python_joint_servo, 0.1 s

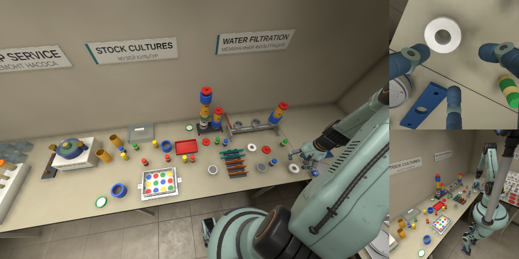R joints 54 39 113 11 25 -68, 259 -372 81, 1 0 -100, 100 8 1, 58, tips 0 -37 146, 32 19 147, -32 18 147. Torso joints 307. Base. Head -9 54. Camera 42 199 770, 58 -9 -81, -15 -99 0
arm.servo_j([0.936, 0.673, 1.972, 0.194, 0.441, -1.187])
arm.gripper.move(0.058)
arm.move_thumb(0.000, -0.037, 0.146)
arm.move_index(0.032, 0.019, 0.147)
arm.move_middle(-0.032, 0.018, 0.147)
torso.move(0.307)
base.move(0.000, 0.000, 0.000)
head.move(-0.150, 0.950)

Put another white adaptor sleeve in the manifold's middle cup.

arm.servo_j([0.963, 0.726, 1.989, 0.232, 0.375, -1.237])
arm.move_thumb(0.000, -0.036, 0.146)
